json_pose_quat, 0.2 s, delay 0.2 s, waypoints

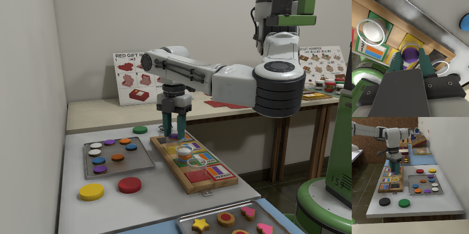R 660 22 74, 0 0 -100, 76 -65 0, 37. Base. Camera 811 800 372, -19 -94 -30, -98 20 -1
{"arm": {"position": [0.660, 0.022, 0.074], "rotation": [0.000, 0.908, 0.419, 0.003], "gripper": 0.037}, "base": [0.000, 0.000, 0.000]}

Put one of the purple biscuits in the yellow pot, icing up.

{"arm": {"position": [0.660, 0.023, 0.072], "rotation": [0.001, 0.911, 0.413, 0.000], "gripper": 0.044}}
